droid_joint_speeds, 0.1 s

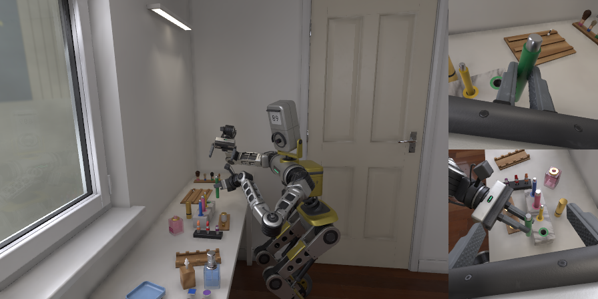R joints 85 38 -38 113 -83 82 1, 410 -50 298, 34 75 -57, 94 -31 14, 110. L joints 60 42 -53 132 -130 56 32, 440 7 153, 59 -72 -37, -78 -63 -1, 16. Torso joints 217. Base. Camera 583 1533 678, -12 -97 -21, -99 13 -3

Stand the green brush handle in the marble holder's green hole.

[0.00, 0.01, 0.00, 0.00, 0.00, 0.00, 0.00, 0.00, -0.06, -0.14, -0.09, 0.02, -0.24, 0.06, 0.08, 1.00, 0.000, 0.000, 0.000, 0.00]
